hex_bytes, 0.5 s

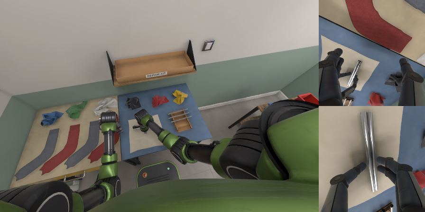R -124 925 366, -9 93 36, -20 -38 90, 23, tips 0 -21 146, 12 19 147, -12 19 147. L -326 817 344, 0 100 0, -56 0 83, 126, tips 0 75 145, 12 -74 147, -12 -74 147. Base. Camera 1730, 0 85 53, 100 0 0

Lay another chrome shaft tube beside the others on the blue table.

5A98956168307EE7B3C78800832800800800800800800800800800800800800800000800800800800800800800800800800800800
